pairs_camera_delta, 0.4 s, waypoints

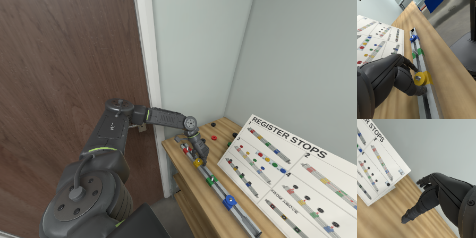R 481 213 111, 0 82 57, 71 -40 58, 81, tips 13 -10 103, 18 89 104, 3 90 105, -11 90 102, -24 88 86. L 102 211 597, 0 82 57, -70 -41 59, 29, tips 13 -10 104, 12 -69 106, 5 -36 59, -8 -34 51, -18 -34 46. Base. Camera 550, 0 -82 -57

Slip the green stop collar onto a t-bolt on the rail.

R: position x=+0 y=+0 z=+0 | L: position x=+4 y=-41 z=-23 rotation rx=-0.1 ry=-12.0 rz=-8.2 grip=+1 thumb thumb_x=-1 thumb_y=+1 thumb_z=+0 index index_x=+0 index_y=+0 index_z=+0 middle middle_x=+0 middle_y=-1 middle_z=+3 ring ring_x=+0 ring_y=+0 ring_z=+3 little little_x=+1 little_y=+1 little_z=+3
